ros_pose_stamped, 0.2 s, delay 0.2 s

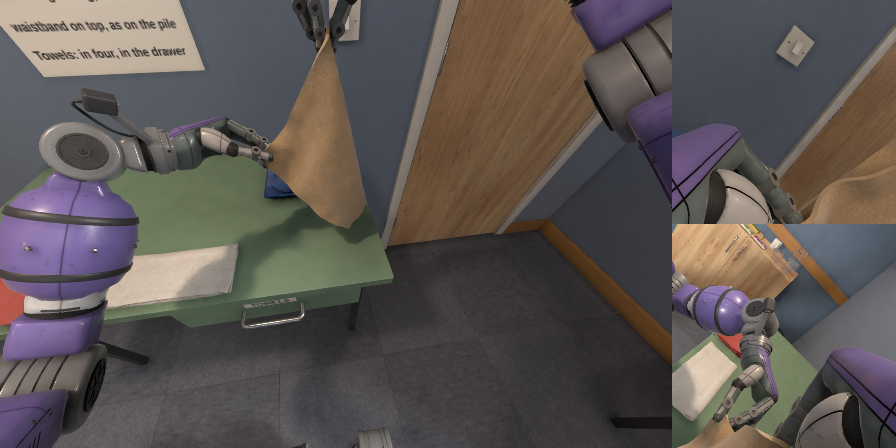R 554 -53 1186, 19 11 -98, -2 99 10, 0, tips 16 38 126, 19 51 126, 4 49 126, -12 47 122. L 547 55 1036, -18 -92 -34, -98 19 0, 0, tips 15 -37 126, 21 -52 126, 5 -51 127, -13 -47 122. Base. Head -9 49. Camera 182 -12 1246, 65 -10 -75, -15 -99 0
right_pose: {position: {x: 0.5541, y: -0.0529, z: 1.1857}, orientation: {x: -0.005, y: 0.994, z: 0.052, w: 0.097}}
right_gripper: {position: 0.0000}
right_thumb: {thumb_x: 0.0160, thumb_y: 0.0380, thumb_z: 0.1259}
right_index: {index_x: 0.0191, index_y: 0.0514, index_z: 0.1258}
right_middle: {middle_x: 0.0042, middle_y: 0.0489, middle_z: 0.1257}
right_ring: {ring_x: -0.0124, ring_y: 0.0470, ring_z: 0.1219}
left_pose: {position: {x: 0.5468, y: 0.0547, z: 1.0363}, orientation: {x: 0.523, y: -0.631, z: 0.365, w: 0.442}}
left_gripper: {position: 0.0000}
left_thumb: {thumb_x: 0.0151, thumb_y: -0.0370, thumb_z: 0.1256}
left_index: {index_x: 0.0214, index_y: -0.0522, index_z: 0.1258}
left_middle: {middle_x: 0.0049, middle_y: -0.0506, middle_z: 0.1271}
left_ring: {ring_x: -0.0127, ring_y: -0.0465, ring_z: 0.1217}
base: {forward: 0.0000, left: 0.0000, turn_left: 0.000}
head: {pan: -0.152, tilt: 0.851}

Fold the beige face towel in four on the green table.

right_pose: {position: {x: 0.5496, y: -0.0604, z: 1.1759}, orientation: {x: 0.130, y: 0.988, z: 0.037, w: 0.077}}
right_thumb: {thumb_x: 0.0172, thumb_y: 0.0615, thumb_z: 0.1172}
right_index: {index_x: 0.0193, index_y: 0.0387, index_z: 0.1210}
right_middle: {middle_x: 0.0046, middle_y: 0.0434, middle_z: 0.1229}
right_ring: {ring_x: -0.0125, ring_y: 0.0469, ring_z: 0.1219}
left_pose: {position: {x: 0.5427, y: 0.0667, z: 1.0474}, orientation: {x: 0.554, y: -0.652, z: 0.334, w: 0.395}}
left_thumb: {thumb_x: 0.0168, thumb_y: -0.0603, thumb_z: 0.1168}
left_index: {index_x: 0.0202, index_y: -0.0413, index_z: 0.1214}
left_middle: {middle_x: 0.0048, middle_y: -0.0418, middle_z: 0.1225}
left_ring: {ring_x: -0.0126, ring_y: -0.0472, ring_z: 0.1217}
